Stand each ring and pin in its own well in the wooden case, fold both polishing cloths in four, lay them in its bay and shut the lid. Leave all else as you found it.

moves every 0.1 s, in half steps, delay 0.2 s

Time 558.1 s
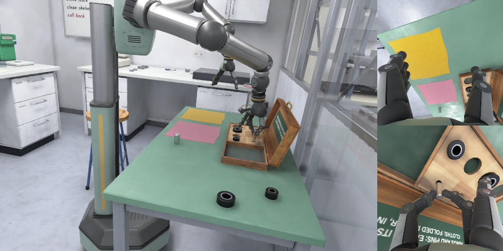C519 R585595522510599510453496588009t500485645i523584643m500511646r477581644e518496479 L561564637500600500585500447126t500576645i523426647m500426647r477426647e510449675

hold
R494500499
R490502500
R494506501
R498506502
R501508504
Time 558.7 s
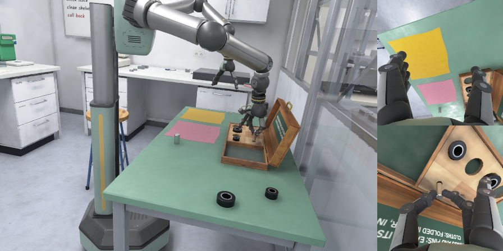C519 R584596522510599510453496588009t500485645i523584643m500511646r477581644e518497478 L561564637500600500585500447126t500576645i523426647m500426647r477426647e510449675

R501508504
R498506502
R498504500
R498502498500502498500
hold
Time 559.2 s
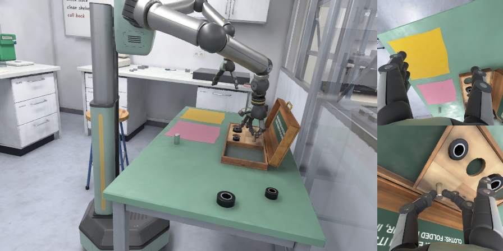C519 R585598522510599510453496588009t500485645i523584643m500511646r477581644e519498480 L561564637500600500585500447126t500576645i523426647m500426647r477426647e510449675

hold
hold
hold
R498502502
R497508503
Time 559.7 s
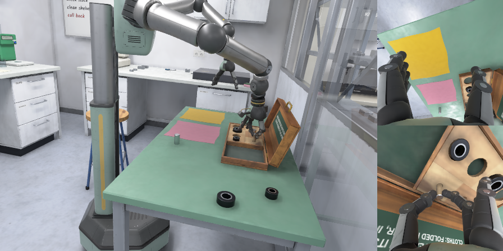C519 R585599522511599510454496589009t500485645i523584643m500511646r477581644e518498479 L561564637500600500585500447126t500576645i523426647m500426647r477426647e510449675

R496510501
R498510498t500509496i500503498m500486494r500499500
R498506500t500503499i500501499m500495498
R496502501t500499500i500501500m500501500r500501500
Rr500501500
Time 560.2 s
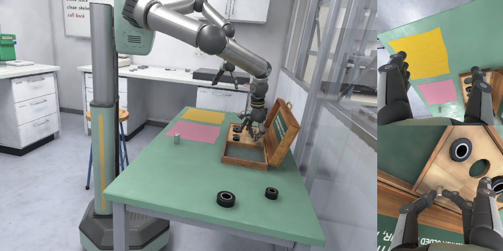C519 R585602522511599510454496589009t500484645i523584643m500511646r477580644e519500480 L561564637500600500585500447126t500576645i523426647m500426647r477426647e510449675

R496496499i500502499m500499500
R494478491m500499500
R489460478498498500500t500498500i500504498m500502500r500504498
R477458450498498502500t500494500i500506496m500508499r500507496
R464466422499498504500t500490500i500510493m500511499r500511493
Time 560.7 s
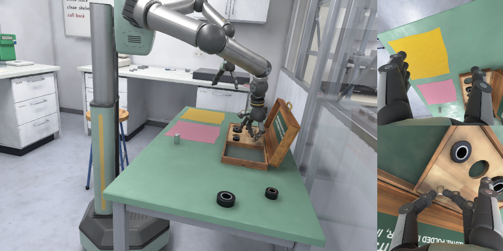C519 R584599521511599510454497589012t500483645i523585643m500513647r477582644e518499479 L561564637500600500585500447126t500576645i523426647m500426647r477426647e510449675

R456480405499498504500t500488500i500508495m500512500r500510493
R457492401498498502500t500487500i500511491m500512500r500510493
R456498401498498502500t500487500m500512500r500510492
R456500403497498503500t500487500i500508494m500512500r500508493e457484456
R456500405497498503500t500487500i500506495m500512500e463484463
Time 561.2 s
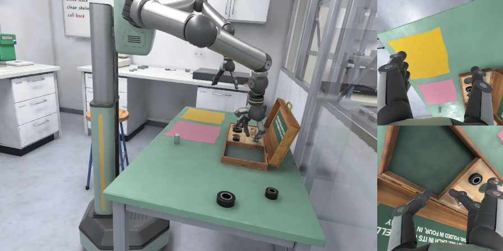C519 R575593498508599508452497588040t500470645i523595635m500528646r477596635e508494464 L561564637500600500585500447126t500576645i523426647m500426647r477426647e510449675

R456500401499498504500t500487500m500512500r500503498
R456500401499498504500t500491500r500502498
R456500401497496503500t500496500r500504496
R456500403497496503500
R456500401497498503500
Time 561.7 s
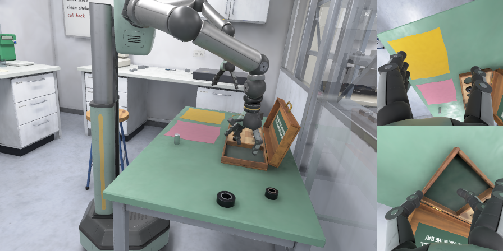C519 R563594471505600507450496587072t500454645i523602629m500543646r477599632e495490453 L561564637500600500585500447126t500576645i523426647m500426647r477426647e510449675

R456500403498498502500
R456500403498498502500
R456500401497498505500
R456500403
R456502403497498503500
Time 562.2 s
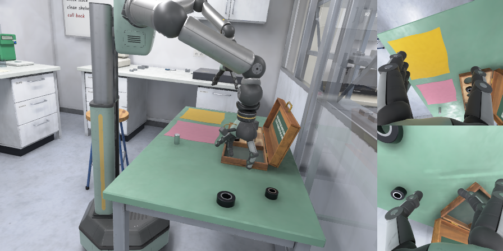C519 R551595444502600505448496585073t500454645i523602629m500544646r477602629e485488446 L561564637500600500585500447126t500576645i523426647m500426647r477426647e510449675

R456502403
R459506407498498502500
R461514416497498503500
R473520443497498503500
R482522467
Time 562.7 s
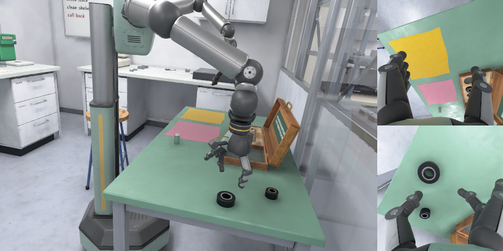C519 R540597418499600504447496584073t500454645i523602629m500544646r477602629e482489445 L561564637500600500585500447126t500576645i523426647m500426647r477426647e510449675

R491514488
R495502497
hold
hold
hold
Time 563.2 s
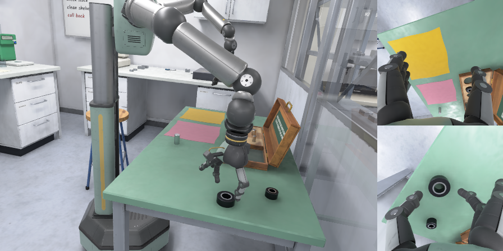C519 R537601411498600503446496584073t500454645i523602629m500544646r477602629e485492447 L561564637500600500585500447126t500576645i523426647m500426647r477426647e510449675

hold
R497496505
hold
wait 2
R498514502m500499500
R500532502t500504500i500499501m500493500r500499501
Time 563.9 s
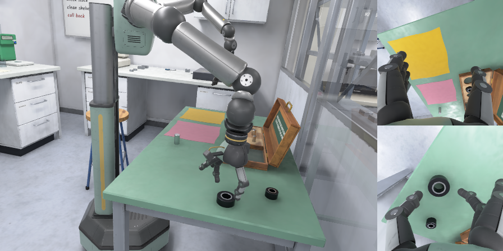C519 R537600411498600503446497584073t500454645i523602629m500544646r477602629e485492447 L561564637500600500585500447126t500576645i523426647m500426647r477426647e510449675

R500536502t500501500i500501500m500498500r500501500
R498528502t500502500m500497500e522518516
R498516502t500507499i500498502m500491499r500498502
R498504502t500503500i500499500m500497500r500499500
Rt500505500m500495500
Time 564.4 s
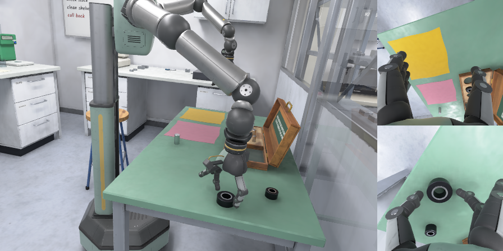C519 R538608411498600503446496584068t500455645i523603629m500541646r477603629e488496450 L561564637500600500585500447126t500576645i523426647m500426647r477426647e510449675

Rt500506500m500496501r500501499
Rt500509500i500503497
Rt500505500m500495500
Rt500505500m500499500
Ri500504497m500493499r500499501
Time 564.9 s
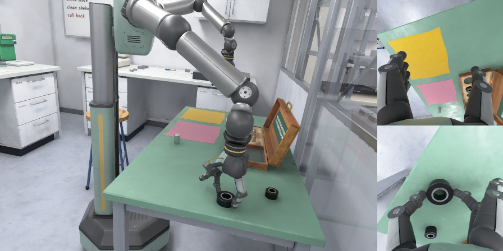C519 R538609411498600503446497584053t500463645i523598633m500534647r477602629e489497450 L561564637500600500585500447126t500576645i523426647m500426647r477426647e510449675

Rt500508499i500501499m500486497r500495504
Rt500513497i500497502m500478494r500494505
R497492503i500494505r500494505
R499472506t500514497i500494505m500479495r500494505
R501450514i500494505r500493505
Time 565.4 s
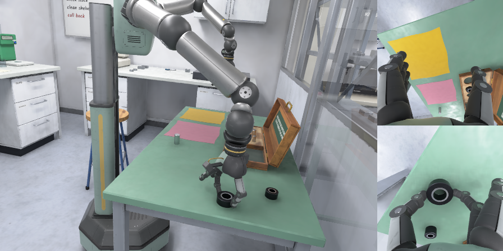C519 R538609411498600503446497584049t500465645i523598633m500532646r477598633e489497450 L561564637500600500585500447126t500576645i523426647m500426647r477426647e510449675

R504434536i500494504r500493505
R509430559500498500500r500493504
R515444585i500497502r500493504
R520466600i500496503r500493504
R524482609502498500500i500495503r500493504
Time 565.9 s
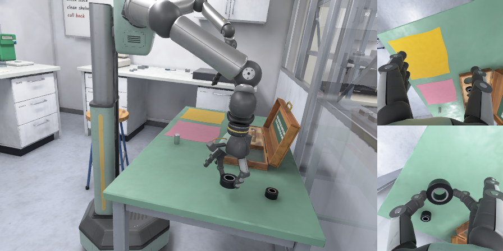C519 R540595420498600502446497584049t500465645i523589639m500532647r477588640e482488445 L561564637500600500585500447126t500576645i523426647m500426647r477426647e510449675

R524492609i500498501r500493504
R522498610500498500500
R520498610500498500500i500499500
R520496610
R522494610502498500500i500497502e544504523
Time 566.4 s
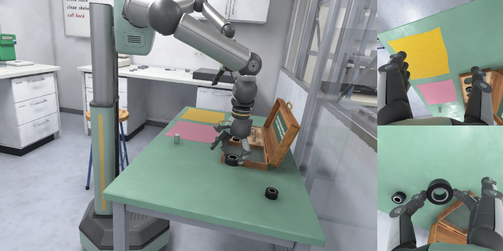C519 R547593449498600502444497583049t500465645i523586641m500532647r477579645e481486444 L561564637500600500585500447126t500576645i523426647m500426647r477426647e510449675

R522496610i500496502
R524496607500498500500
R522496610i500499500
R522496610502498500500i500498500
R520496610502498500500
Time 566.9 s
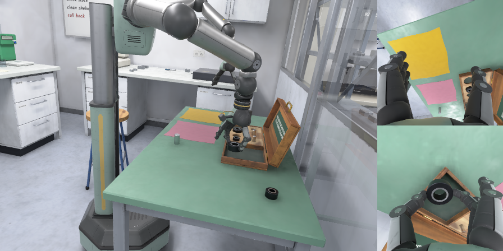C519 R553593478498600503443497582049t500465645i523581644m500532647r477578645e492489450 L561564637500600500585500447126t500576645i523426647m500426647r477426647e510449675

R520496608500498500500i500497501e561510552
R522496610e565512561
R523496612500498500500e562514566
R522496610e558510569
R522496610500498500500
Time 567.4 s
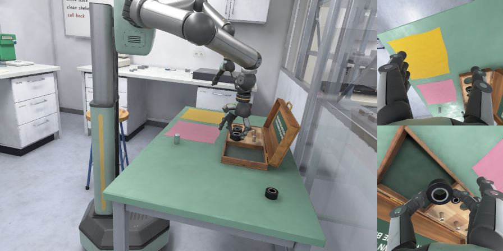C519 R560593507498600503442496581049t500465645i523578644m500532647r477578645e507492463 L561564637500600500585500447126t500576645i523426647m500426647r477426647e510449675

R522496608
R522496610500498498500
R522496610500498498500
R520496610
R520498608502498500500
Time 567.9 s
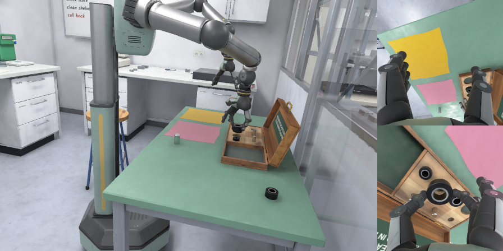C519 R567593537498600502440497580049t500465645i523578645m500532647r477578645e521495482 L561564637500600500585500447126t500576645i523426647m500426647r477426647e510449675

R521500606
R520510598500498500500
R517518586
R509524557
R503526530
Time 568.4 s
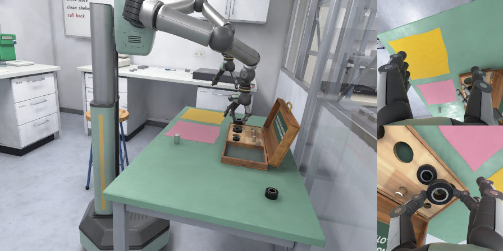C519 R574596565497600503439496579049t500465645i523578645m500532647r477578645e530498509 L561564637500600500585500447126t500576645i523426647m500426647r477426647e510449675

R500518510
hold
hold
hold
hold
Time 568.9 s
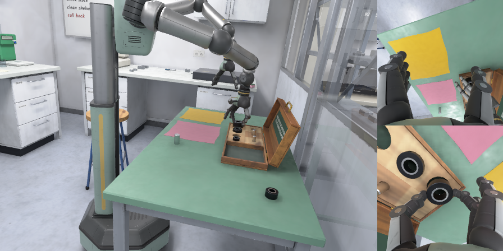C519 R575600571498600503439496579049t500465645i523578645m500532647r477578645e530501520 L561564637500600500585500447126t500576645i523426647m500426647r477426647e510449675

hold
R497496497
hold
hold
hold
R495496497
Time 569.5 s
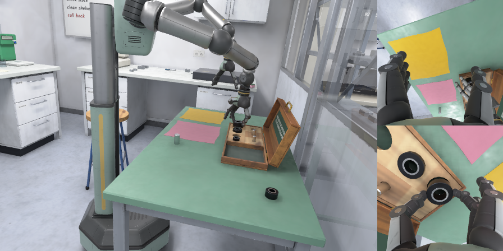C519 R575600571498600503439496579049t500465645i523578645m500532647r477578645e530501519 L561564637500600500585500447126t500576645i523426647m500426647r477426647e510449675

R497498497
R497500497
R498504498
R496506499
R496506501
R498506500
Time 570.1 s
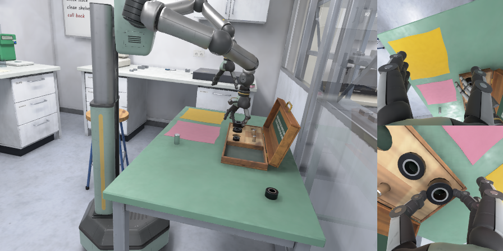C519 R575601571498600503439496579049t500465645i523578645m500532647r477578645e530502519 L561564637500600500585500447126t500576645i523426647m500426647r477426647e510449675

R498506498
hold
hold
hold
hold
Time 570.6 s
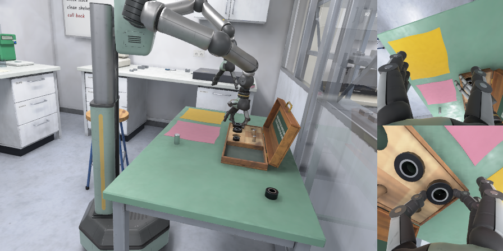C519 R575604571498600503439496579049t500465645i523578645m500532647r477578645e530503520 L561564637500600500585500447126t500576645i523426647m500426647r477426647e510449675

R496500499t500507499m500489498
Rt500499500m500499500
Rm500501500
R497496497t500499500
R498478490t500499500
R499456478
R498450445502506498500t500497500i500502499m500503500r500502499e503470440
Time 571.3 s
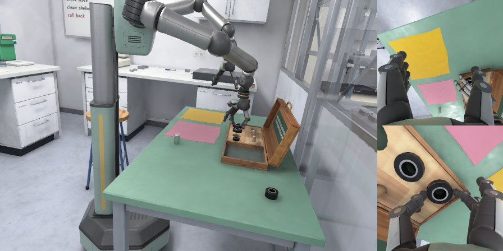C519 R575604571498600503439497579052t500464645i523578645m500534647r477578645e530503520 L561564637500600500585500447126t500576645i523426647m500426647r477426647e510449675

R495456415501512496500i500512494r500513493
R497472394503514495500i500517491r500517490
R500486387503512495500i500516490r500517489
R500498387501512496500i500512491r500512491
R498500390501512496500i500505496
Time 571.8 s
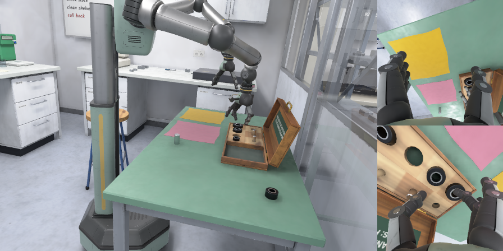C519 R575593554501600504445497583057t500462645i523588640m500536647r477589640e528497500 L561564637500600500585500447126t500576645i523426647m500426647r477426647e510449675

R498500390501512496500r500505496
R498500390501514496500r500503497
R498500390501514494500i500504496
R498500388503512493500i500504496e457488438
R498500388503512495500
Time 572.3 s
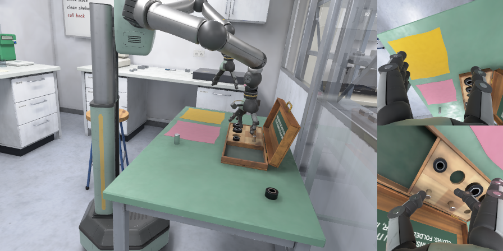C519 R575594524506600505455498589058t500461645i523599633m500537647r477601631e518496477 L561564637500600500585500447126t500576645i523426647m500426647r477426647e510449675

R498500390501514496500
R498500390501514494500
R498500390501512494500
R496500390501512496500
R498500392501514496500
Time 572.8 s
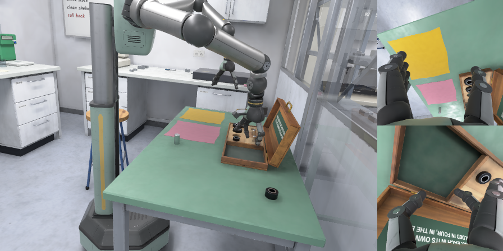C519 R575594493511599506466498594058t500461645i523598633m500537647r477602629e505493461 L561564637500600500585500447126t500576645i523426647m500426647r477426647e510449675

R498500392503514493500
R498498392503512493500
R498498390501512494500
R498500390501514494500
R497502392501512496500e505500503
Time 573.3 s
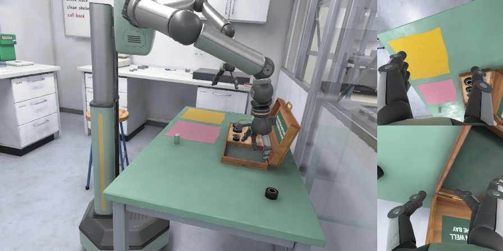C519 R575595463517598506478498597058t500461645i523598633m500537647r477602629e496492453 L561564637500600500585500447126t500576645i523426647m500426647r477426647e510449675

R497502392499512496500
R499504396499512494500
R498514406501512496500
R497520433501508496500
R498522462499506496500
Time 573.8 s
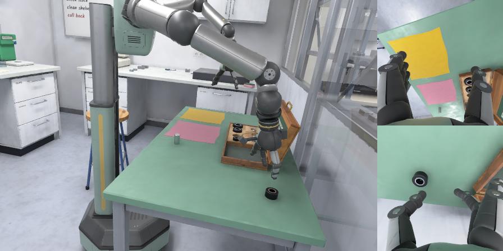C519 R575596433522598505489497599058t500461645i523598633m500537647r477602629e496493453 L561564637500600500585500447126t500576645i523426647m500426647r477426647e510449675

R496512482
R495502497
hold
hold
hold
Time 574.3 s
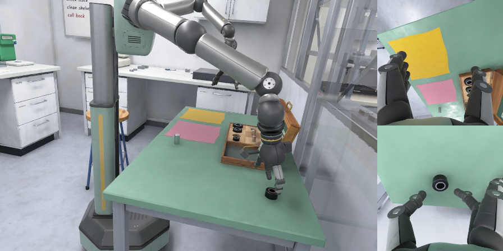C519 R576601422524597505494497600058t500461645i523598633m500537647r477602629e501499459 L561564637500600500585500447126t500576645i523426647m500426647r477426647e510449675

hold
R497496507
R495496507
R495494505
hold
hold
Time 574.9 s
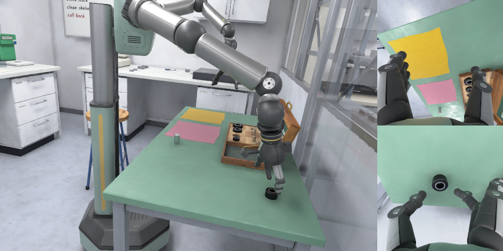C519 R576601422524597504494497600058t500461645i523598633m500537647r477602629e501499459 L561564637500600500585500447126t500576645i523426647m500426647r477426647e510449675

hold
R497514505502502500500t500503500m500497500
R499532506t500504500i500504497m500494499r500499501
R499536506t500501500i500504496m500499500r500501500
R497528505t500502500m500497500
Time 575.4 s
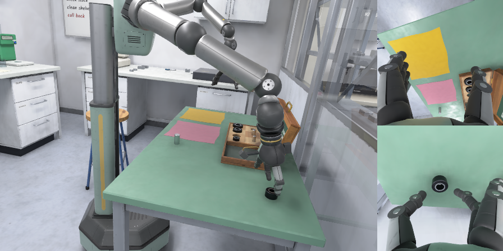C519 R576603422524597505495496600056t500462645i523599633m500536647r477602629e501500460 L561564637500600500585500447126t500576645i523426647m500426647r477426647e510449675

R495514503t500506499i500500499m500491498r500497502
R495504503t500503500i500501499m500497500r500499500
Rt500505500m500495500
Rt500507500m500497501
Rt500510500m500496500
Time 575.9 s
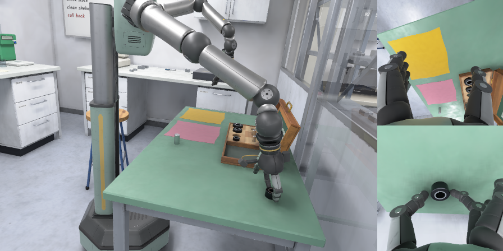C519 R576609423524597505495496600044t500467645i523602630m500529646r477598633e506506467 L561564637500600500585500447126t500576645i523426647m500426647r477426647e510449675

Rt500505500m500495500
Rt500501500m500501500
Rt500503499i500499501m500492498r500504497
Rt500509497i500496504m500485495r500501499
Rt500512496i500494505m500479493r500497502
Rt500512496i500494505m500481494r500493505
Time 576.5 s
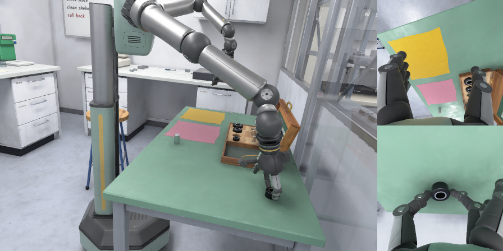C519 R576609422524597505495496600036t500473645i523602629m500527647r477598633e506507467 L561564637500600500585500447126t500576645i523426647m500426647r477426647e510449675

Rt500512496i500494505m500481494r500494505
R493494504t500512497i500494505r500493505
R493492504i500493505r500493504
Rr500494504
R495494505r500494504
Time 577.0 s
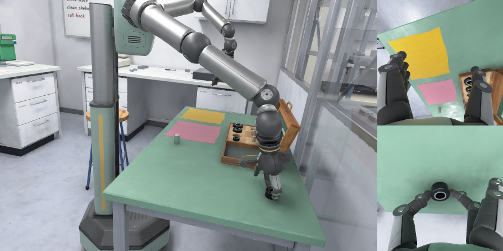C519 R576609423524597505495496600033t500474644i523595636m500525646r477593637e506506467 L561564637500600500585500447126t500576645i523426647m500426647r477426647e510449675

Ri500496502r500493504
Ri500495503r500496502
R493484506
R492460510i500495503r500498501
R491440525500498500500
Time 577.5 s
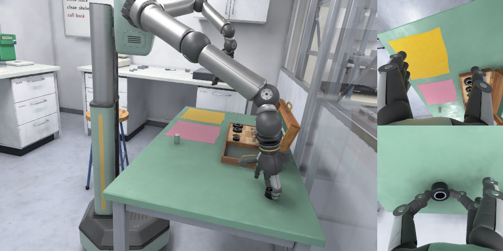C519 R576609423524597505495496600033t500473645i523587641m500525646r477582643e506506467 L561564637500600500585500447126t500576645i523426647m500426647r477426647e510449675

R492430547500494500500
R492436574500488500500e451464454
R491454596500484500500e464480469
R489474609500482502500
R490488613502482500500
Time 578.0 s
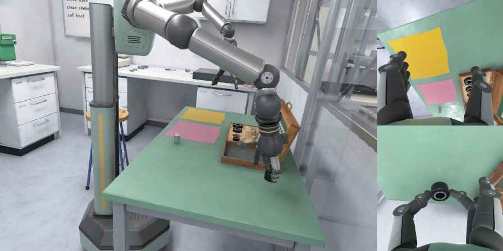C519 R575596431524597505491497600033t500473645i523582644m500525646r477581644e493495452 L561564637500600500585500447126t500576645i523426647m500426647r477426647e510449675

R490496613502482500500
R490496611502482500500
R488496611500482500500
R488498611500484500500
R490498611502484500500
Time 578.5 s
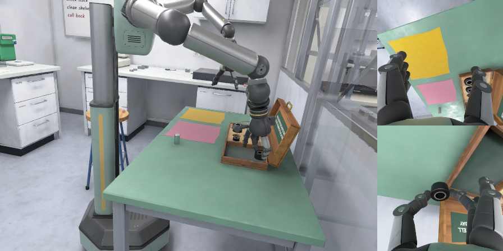C519 R573593461523597509474497597033t500473645i523582644m500525646r477581644e488493449 L561564637500600500585500447126t500576645i523426647m500426647r477426647e510449675

R489498609502482502500
R490496611500482502500
R491496608500484500500e537510527
R490496611502484500500e539510530
R487496609500484500500e540514534
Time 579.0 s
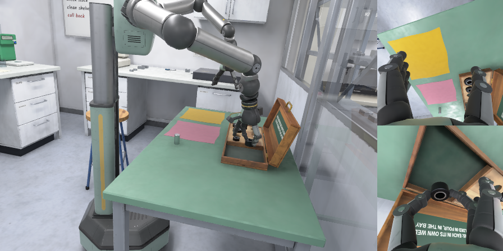C519 R570593490520597513459496591033t500473645i523582644m500525646r477581644e492496452 L561564637500600500585500447126t500576645i523426647m500426647r477426647e510449675

R489498609500484500500e544518539
R489502609500484500500e545520545
R489508605500484500500e544522550
R489514597500484500500e542524552
R492524575500488500500e532524544
